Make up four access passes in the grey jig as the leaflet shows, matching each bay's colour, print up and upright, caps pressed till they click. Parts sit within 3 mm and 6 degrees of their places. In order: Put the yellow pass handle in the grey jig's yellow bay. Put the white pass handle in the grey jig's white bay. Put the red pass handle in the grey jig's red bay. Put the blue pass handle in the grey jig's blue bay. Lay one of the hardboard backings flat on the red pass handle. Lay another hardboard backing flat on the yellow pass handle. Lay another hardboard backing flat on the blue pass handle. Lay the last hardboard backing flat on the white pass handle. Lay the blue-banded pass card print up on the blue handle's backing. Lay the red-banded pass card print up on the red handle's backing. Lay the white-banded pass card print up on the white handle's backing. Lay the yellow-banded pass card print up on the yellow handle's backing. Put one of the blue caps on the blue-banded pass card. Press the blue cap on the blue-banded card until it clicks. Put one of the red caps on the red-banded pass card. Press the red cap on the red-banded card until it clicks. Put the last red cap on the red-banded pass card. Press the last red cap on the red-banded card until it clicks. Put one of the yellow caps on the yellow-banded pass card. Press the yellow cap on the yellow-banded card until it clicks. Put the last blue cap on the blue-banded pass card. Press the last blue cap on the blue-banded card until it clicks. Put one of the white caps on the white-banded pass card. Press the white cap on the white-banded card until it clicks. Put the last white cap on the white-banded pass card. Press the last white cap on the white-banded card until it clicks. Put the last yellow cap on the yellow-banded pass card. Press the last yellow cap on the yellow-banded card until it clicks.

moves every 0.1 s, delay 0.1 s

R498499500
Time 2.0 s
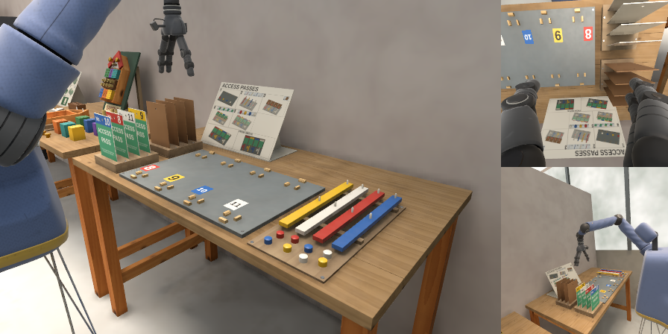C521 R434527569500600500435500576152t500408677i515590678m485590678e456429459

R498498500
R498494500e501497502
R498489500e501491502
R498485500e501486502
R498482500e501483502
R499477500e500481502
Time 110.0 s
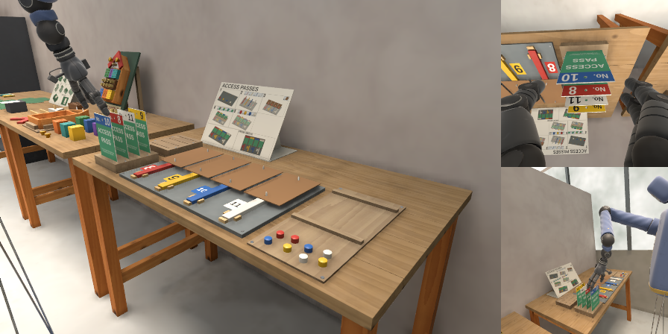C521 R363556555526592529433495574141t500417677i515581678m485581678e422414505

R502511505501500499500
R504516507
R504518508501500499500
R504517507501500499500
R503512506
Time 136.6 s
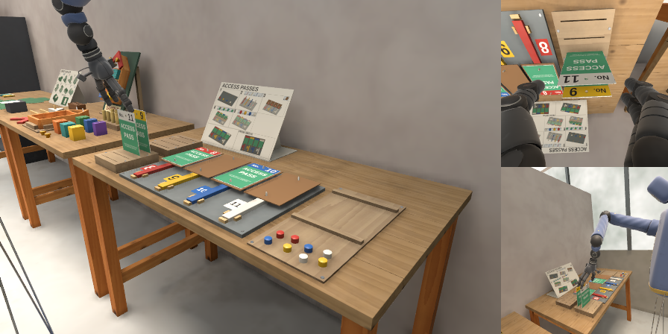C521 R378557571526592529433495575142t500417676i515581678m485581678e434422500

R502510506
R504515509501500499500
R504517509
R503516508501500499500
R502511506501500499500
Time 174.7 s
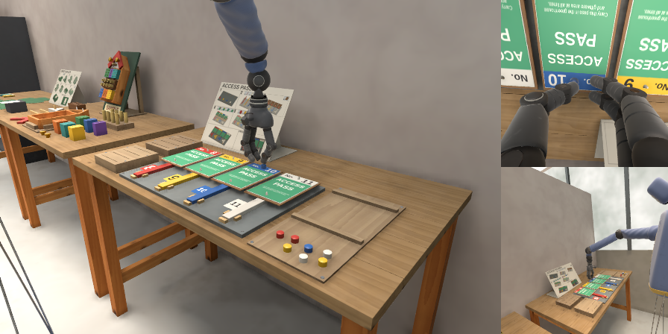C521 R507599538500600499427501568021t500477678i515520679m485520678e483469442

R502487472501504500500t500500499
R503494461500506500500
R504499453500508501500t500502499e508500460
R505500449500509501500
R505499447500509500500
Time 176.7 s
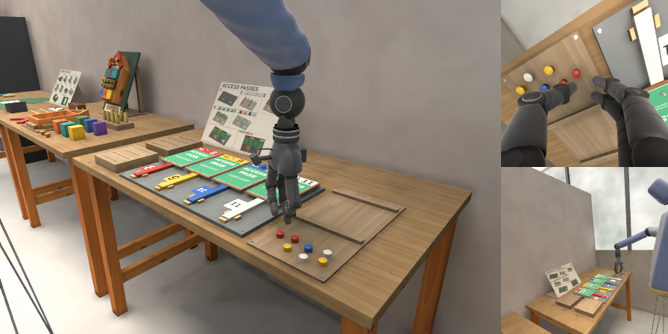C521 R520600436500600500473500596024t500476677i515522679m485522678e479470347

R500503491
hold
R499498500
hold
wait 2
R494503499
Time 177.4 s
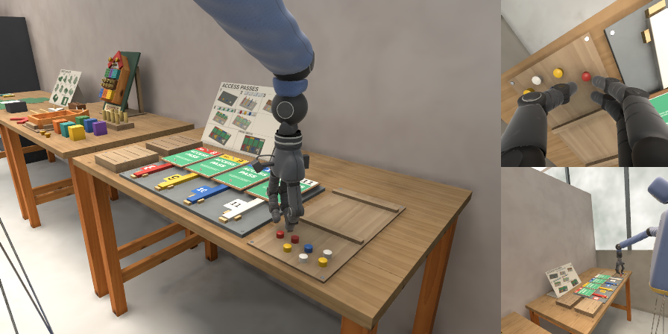C521 R521602432500600500473500596024t500476677i515522679m485522678e477470344

R490508498
R491511498
R494511499t500505500i500495500m500495500
R496510500t500506500i500494500m500494500
R497508500t500506500i500494500
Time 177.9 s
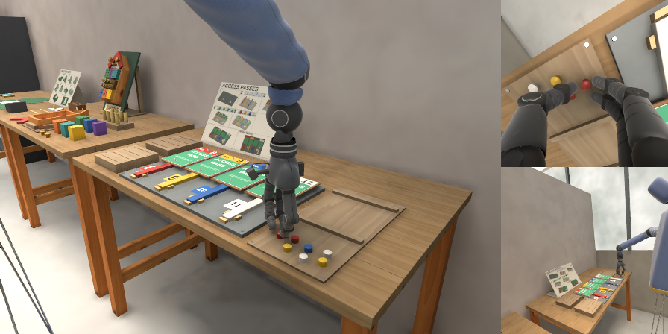C521 R518607431500600500473500596022t500477677i515522679m485522678e477472343

R498504500t500506500i500494500m500494500
Rt500506500i500494500m500494500
Rt500506500i500494500m500494500
Rt500501499i500493499m500499499
Rt500504498i500497498m500496498
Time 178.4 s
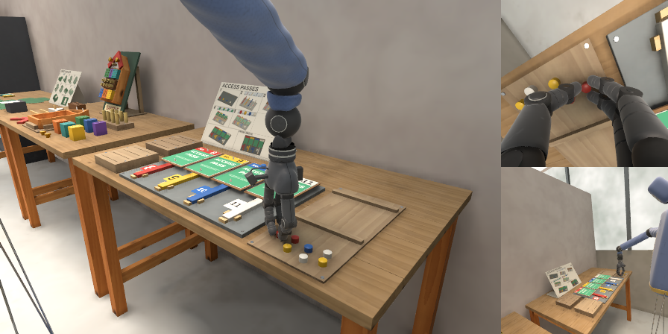C521 R518609431500600500473500596008t500484678i515513679m485515679e478473344

Rt500507496i500496497m500494497
R499500500500501500500t500511496i500495497m500493497
Rt500510497
R498500500500500500500t500509497
hold
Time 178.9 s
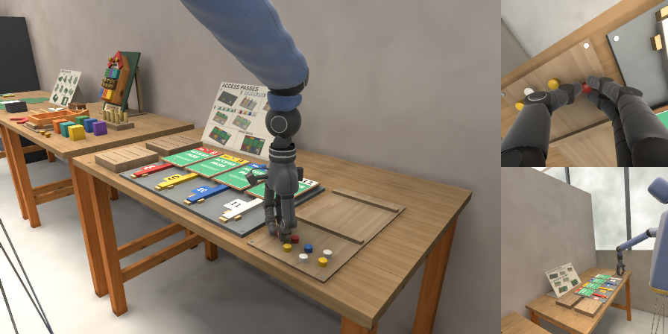C521 R518609431500600500474500596006t500485676i515512678m485514678e478473344

Rm500493498
hold
R499498500
R499491500
R498483502
R495477507
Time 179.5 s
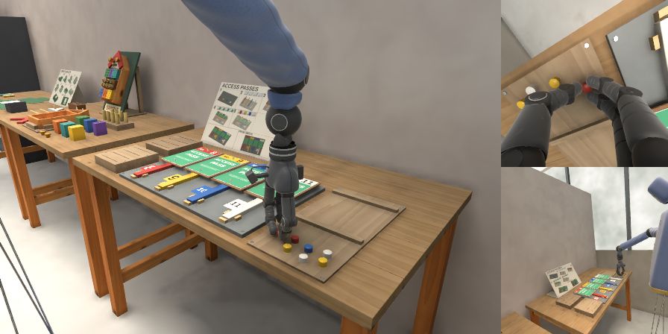C521 R518607431500600500473500596006t500485677i515512678m485514678e477473344

R491476515e503490508
R486479528500499500500
R481483541500497500500
R477491548499496500500
R475497551499495501500e515498542
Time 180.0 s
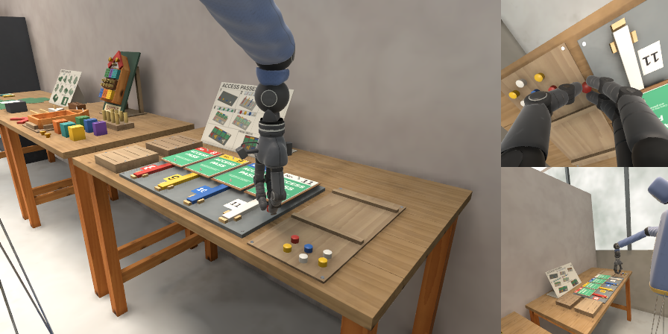C521 R511597446501600500471500596006t500485677i515512678m485514678e480469349

R475499551500494501500e514496545
R476497551500494500500
R475497551501494500500
R474500551501494500500
R475499551501494500500e507500549
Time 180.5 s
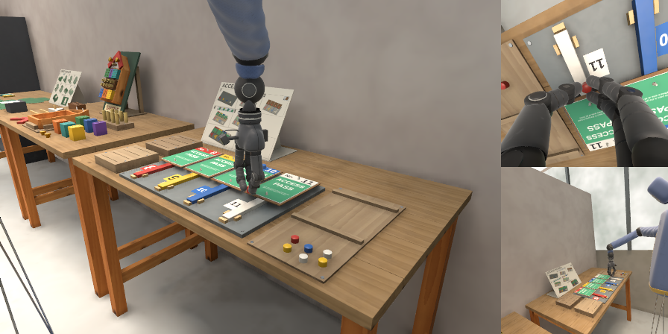C521 R497597476500600500460500591006t500485677i515512678m485514678e488468378

R475498552500494500500
R475497552500493500500
R475497552501494500500
R475500550501494500500e500503551
R474499551501494500500e498500553
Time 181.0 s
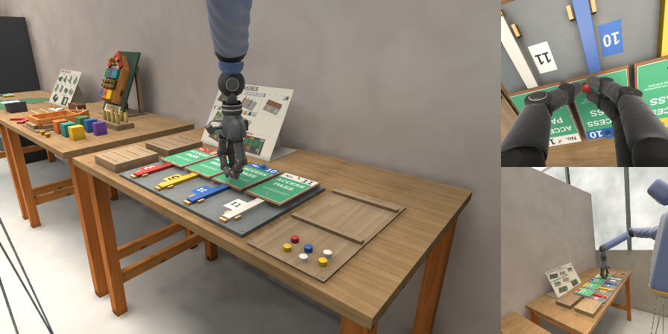C521 R485597501500600500450500587006t500485677i515512678m485514678e489467400

R475498552501494500500
R475499551500494500500
R475499550500494500500
R475498552501494500500e490502550
R475498551501494500500
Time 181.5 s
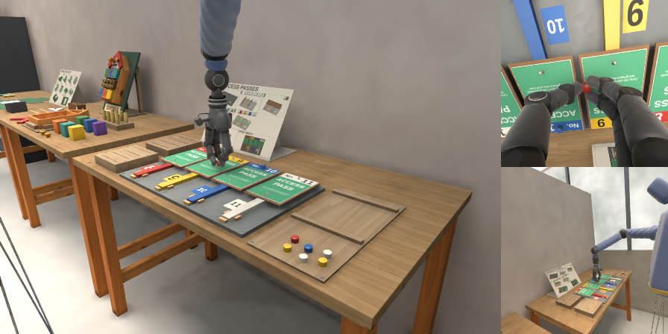C521 R472597529500600499441500581006t500485677i515512678m485514678e487468429

R475498551501494500500
R475498551501494499500
R475499551500494499500e481504551
R474499551500494500500e479503551
R475498551501494500500e476503549
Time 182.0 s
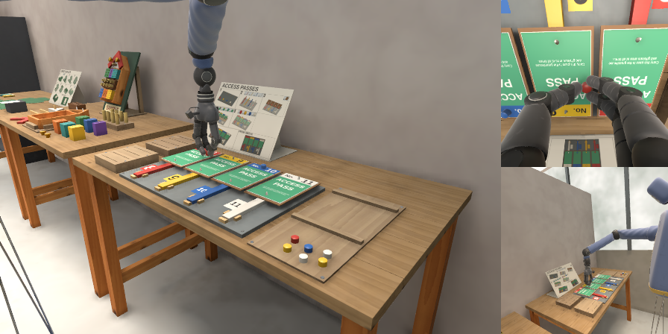C521 R459597557500600499432500573006t500485677i515512678m485514678e478469456

R477499547501495499500
R479502541501496499500
R485500531
R489502519
R495501509
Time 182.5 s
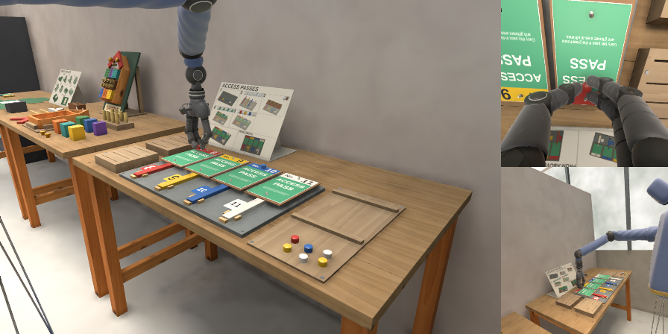C521 R449598578500600500427500569006t500485677i515512678m485514678e466471478

hold
hold
hold
R498498500
hold
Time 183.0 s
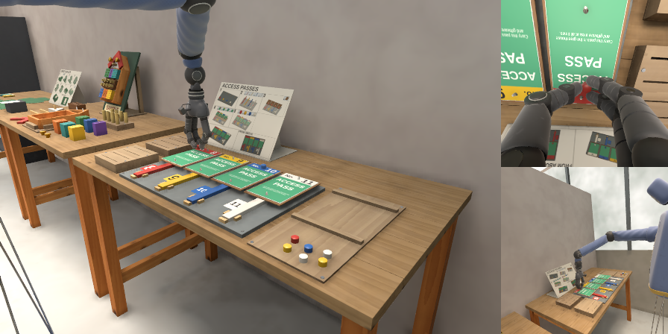C521 R448598580500600500427500568006t500485677i515512678m485514678e465472480

hold
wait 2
R505499504
R511500507
R515501509
R515501510i500496499m500492497
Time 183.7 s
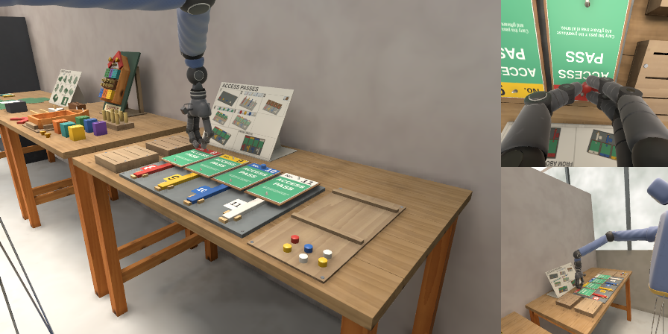C521 R451598581500600500427500569006t500485677i515512678m485514678e464472481

R511501508
R506502505
R502504501
R499505500e497504505
R499505500
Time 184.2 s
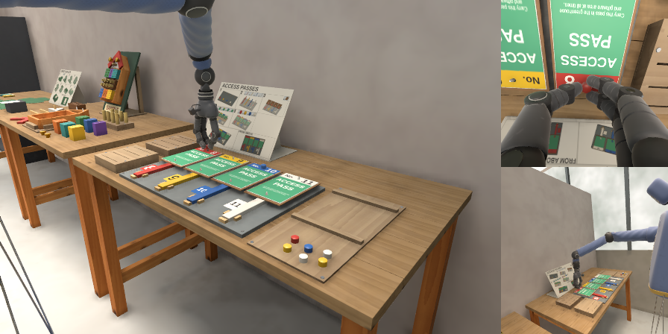C521 R457600585500600500427500568006t500485677i515513678m485514678e462474483

R499504500
hold
R499499500
hold
hold
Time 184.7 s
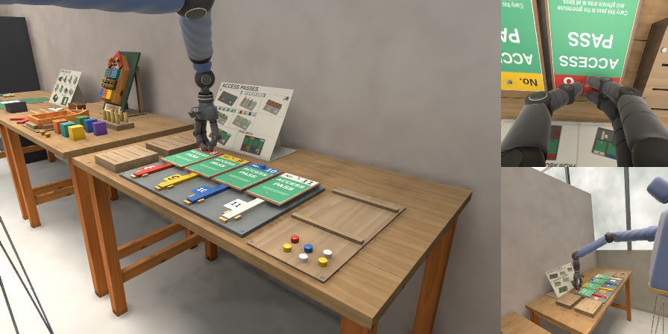C521 R457602585500600500427500569006t500485677i515513678m485514678e462475484

R499500500t500506498i500496499m500494498
Rt500502499i500499499m500498499
R499499500t500499500i500501500m500501500
R499497500t500498500i500502500m500502500
R499491500t500497500i500503500m500503500
R498486501t500496500i500504500m500503500
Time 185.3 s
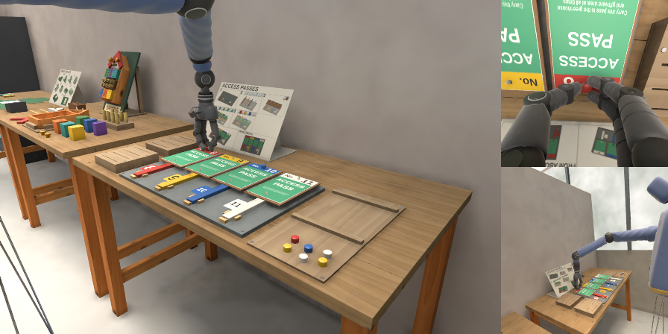C521 R457602585500600500427500569010t500483677i515514678m485516679e462475484

R495486504t500497500i500504500
R491490507
R489495509
R489499510499500500500
R491501507
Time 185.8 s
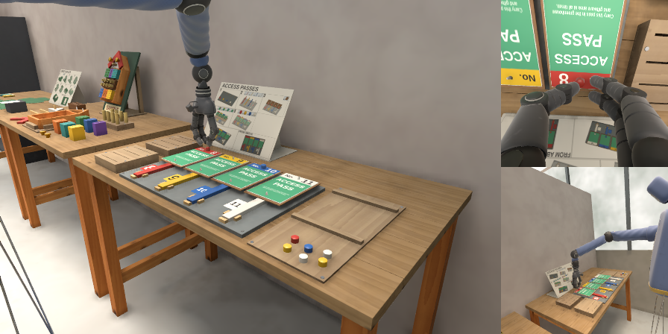C521 R454598588500600500427500569016t500480677i515519678m485519679e461472486

R494502504
R498503501
R499503500
R499504500
R498506500
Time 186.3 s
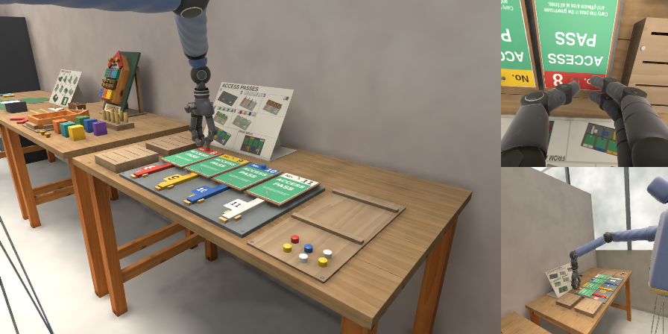C521 R452599589500600499427500569015t500481676i515519678m485519679e459474488

R498508500
R498510500
hold
R497510501t500497502
hold
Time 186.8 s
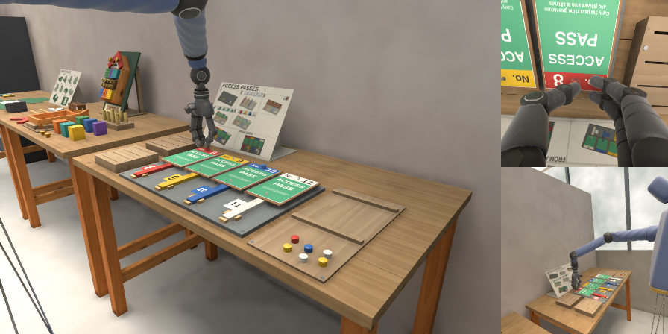C521 R452600589501600499427502569014t500482675i515519678m485519679e458474489

Rt500496503
R498508500
R498501500t500496503
R498494499t500491503i500504499m500504499
R501488494i500504500
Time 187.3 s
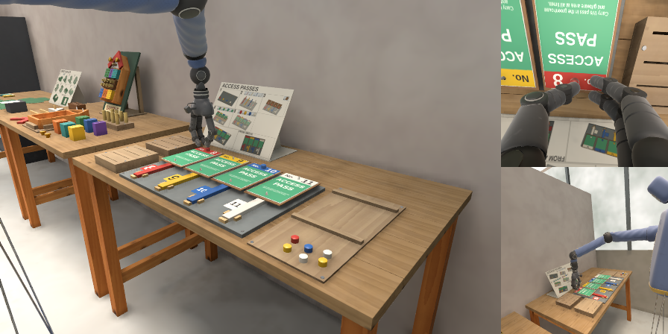C521 R452599589501600499427502569016t500480677i515519678m485519679e457474490

R505484486501499501500e513488485
R510487474t500500499
R514494463501499500500t500502499
R519499456500498500500t500503499
R522499453t500502499e524496460
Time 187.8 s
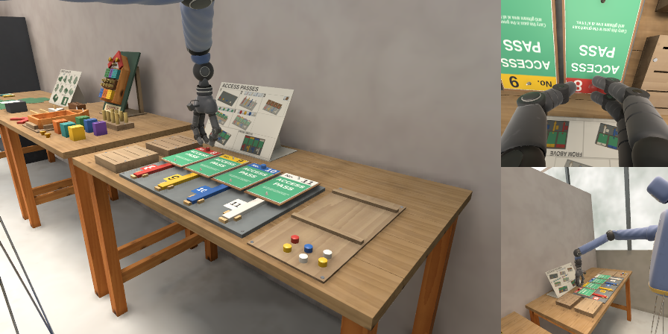C521 R458595576501600500426500567025t500475677i515522678m485522678e466469478

R522500452499498501500e523497458
R521499451500498501500e521497456
R521500451500498500500e520498455
R522498451499498500500e517496457
R521498452499498500500e515495457
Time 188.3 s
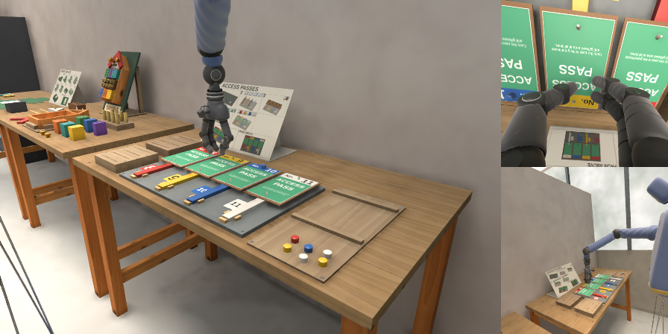C521 R470595550500600501424500564024t500476677i515522678m485523678e479467453

R521501451499498500500e514499455
R522498451e512498456
R522500451499498501500e510499457
R521500451e509500454
R521499451500498500500e507499454
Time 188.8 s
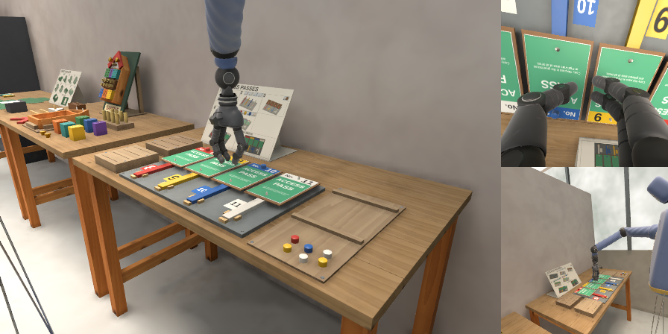C521 R483596524500600500421500562024t500476677i515522678m485523678e486464428

R522498451500498500500
R522499451499498500500
R521499451499498500500
R521499452e500499457
R522499451500498500500e498497459
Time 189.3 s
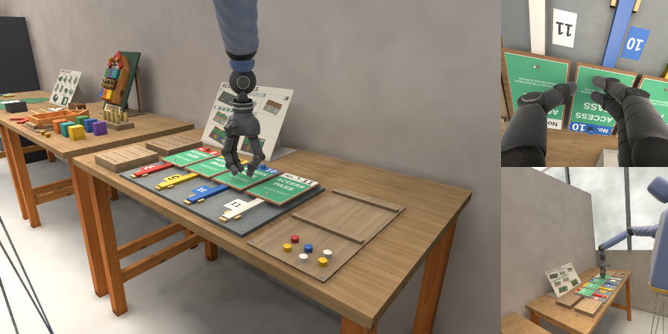C521 R496596497500600500419500559024t500476677i515522678m485523678e489463402

R522498451
R521498451499498500500
R521499451499498500500
R522499452e494502462
R522499451500498499500e492501461
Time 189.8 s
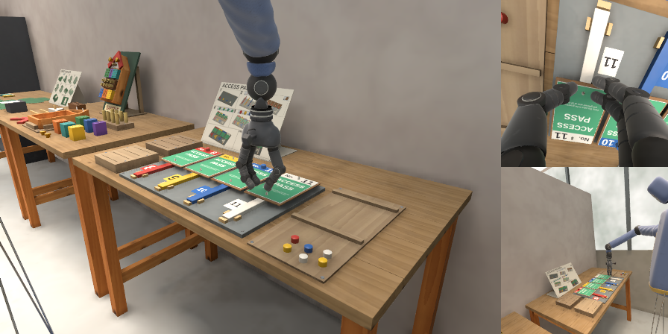C521 R508596471499600500417499556024t500476677i515522678m485523678e487462378

R521499451e491501463
R521500451499498500500
R522500452
R521503453499499500500e490515467
R519507457500499499500e490516470
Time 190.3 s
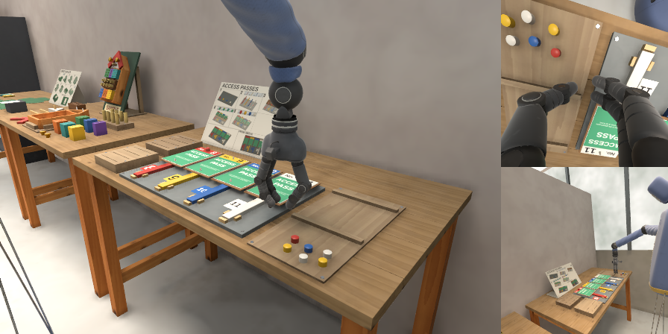C521 R521597444499600500415499553024t500476677i515522678m485523678e482463357

R516510463500499499500e492512478
R511509473
R506506483
R502501493
R499499498
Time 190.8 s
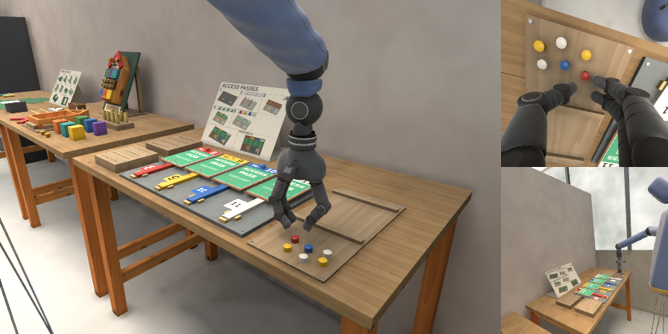C521 R528602429500600500415500552024t500476677i515522678m485523678e478468345

hold
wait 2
R498500498500498500500
R497503497500495500500
R496505495500491500500
R495507495500490500500
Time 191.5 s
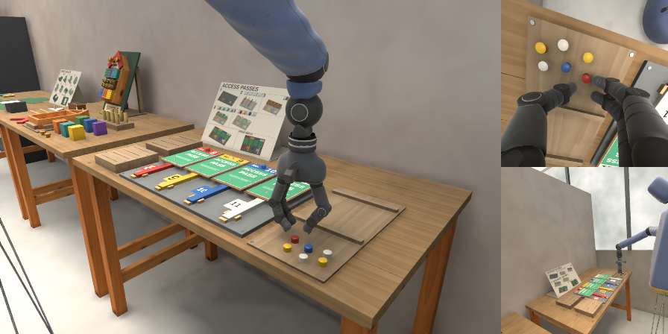C521 R528603428500600500413500549024t500476677i515522678m485523678e478469345

R495508496500493500500
R497509497500496500500t500504500i500495500m500497501
R498509499t500505500i500494500m500496501
R499508500t500505500m500496500
Rt500505500i500494500m500494500
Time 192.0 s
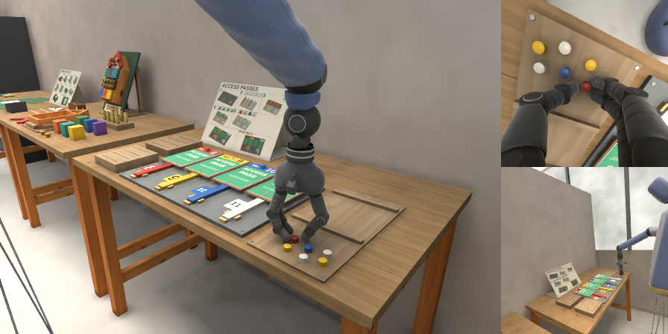C521 R526608426499600500408500539019t500479677i515519678m485521678e478470344

Rt500505500i500494500m500495500
Rt500505500i500494500m500495500
Rt500502500i500494500m500494500
Rt500502499i500498499m500498499
R498501500t500505498i500496498m500497498
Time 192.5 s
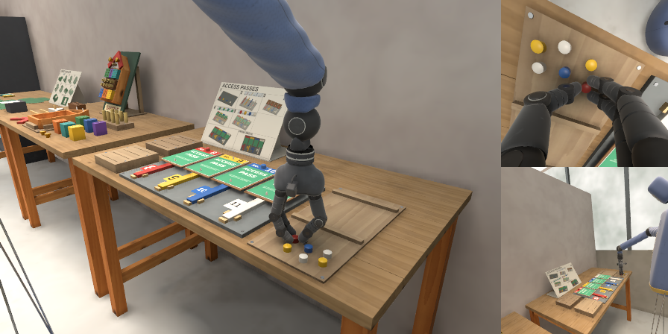C521 R527609427500600500408500539008t500483677i515513679m485515679e478471345

Rt500508496i500495497m500495497
Rt500508497
Rt500508497i500495498
hold
hold
R498492500
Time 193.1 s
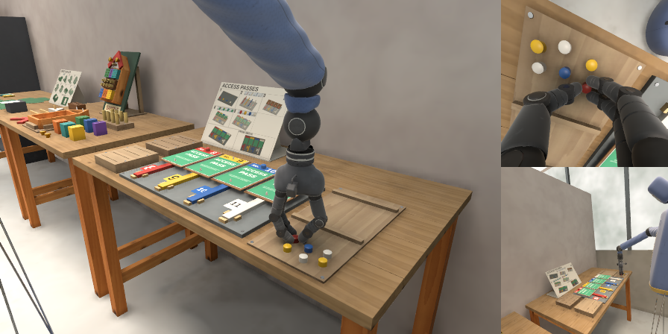C521 R527609426500600500408500539006t500484676i515512678m485514678e478471345

R497483501
R494476505e499492498
R488475512e501489503
R479478524
R471484534499502500500
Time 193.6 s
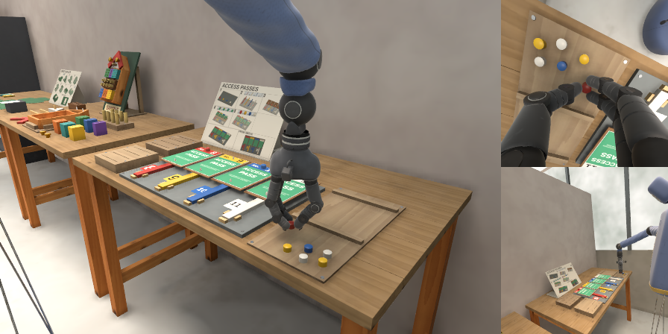C521 R523600430500600500408500539006t500485676i515512678m485514678e477467343

R466491541500503500500
R463496543500503500500
R462499542500504501500e511499530
R462498543500504501500e512497535
R462497544500504500500e511500534
